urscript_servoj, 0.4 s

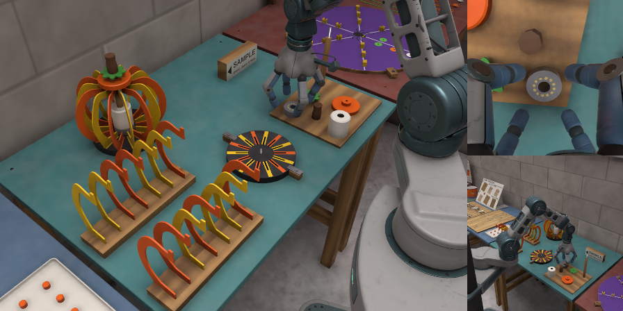R joints 79 -38 32 105 0 43 -71, 388 -421 49, 0 0 -100, 87 50 0, 72, tips 0 -46 158, 45 0 157, 0 45 157, -45 0 158. Torso joints 579. Base. Camera 249 542 748, 22 -70 -69, -95 -30 1
servoj([1.3810, -0.6627, 0.5592, 1.8258, -0.0021, 0.7544, -1.2406])
rq_move(140)
set_thumb([0.000, -0.046, 0.158])
set_index([0.045, 0.000, 0.157])
set_middle([0.000, 0.045, 0.157])
set_ring([-0.045, 0.000, 0.158])
set_torso([0.579])
set_base([0.000, 0.000, 0.0000])

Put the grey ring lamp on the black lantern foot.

servoj([1.3856, -0.6626, 0.5878, 1.8398, -0.0004, 0.7115, -1.2475])
rq_move(141)
set_thumb([0.000, -0.045, 0.157])
set_ring([-0.046, 0.000, 0.157])
set_base([0.000, 0.000, -0.0002])
